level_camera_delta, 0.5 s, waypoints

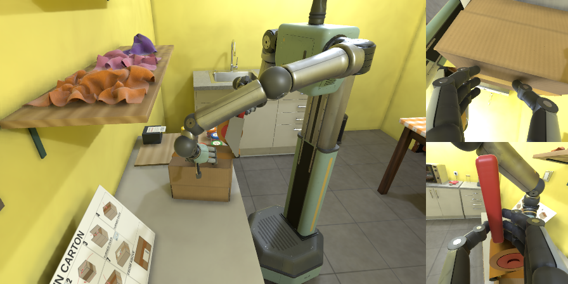R 113 377 901, -15 17 -97, -97 -19 11, 16, tips 0 -18 145, 23 15 147, 0 16 146, -23 16 146. L -44 568 842, 22 69 69, -97 20 10, 58, tips 0 37 145, 23 -38 147, 0 -38 147, -23 -38 147. Base. Camera 786, 0 50 87, 100 1 0

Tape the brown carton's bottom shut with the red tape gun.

R558513494502502533486t500530484i500486494m500484493r500478490 L501510500499499499515t500516500i500503499m500500500r500500500 B500500500
